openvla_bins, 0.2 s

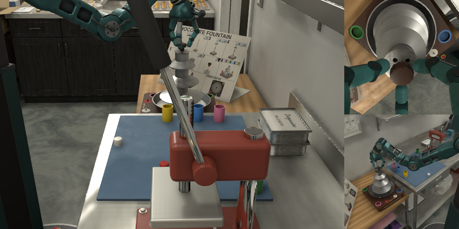R 37 -264 1431, 0 91 42, -96 12 -26, 36, tips 0 -27 153, 23 13 152, -22 13 152. Base. Camera 1458, 0 -90 -43

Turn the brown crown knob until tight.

128 128 129 129 122 126 63 128 128 128 128 128 128 127 128 128 128 128 128
